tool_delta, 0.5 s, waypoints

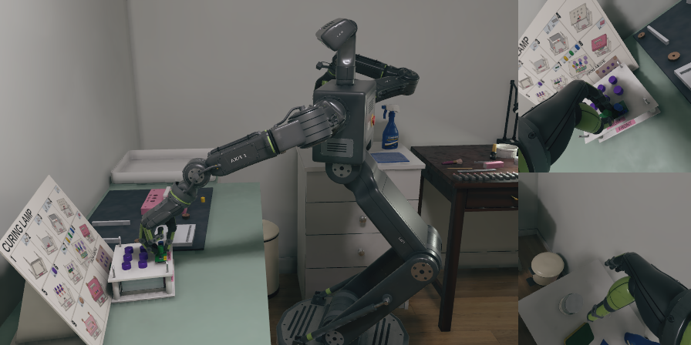R 284 402 2287, -1 100 2, -48 -2 88, 96, tips 15 -12 123, 21 106 124, 4 106 125, -13 107 122, -28 104 102. L -262 568 1142, 0 100 0, 98 0 18, 13, tips 15 -30 125, 24 -58 125, 6 -59 125, -10 -42 60, -21 -40 54. Base. Camera 661, -1 31 95, 100 2 0

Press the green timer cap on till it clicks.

R500500500t500500500i500500500r500500500 L500500500500500500512t500504500i500491500m501492500r500502506l500501505 B500500500
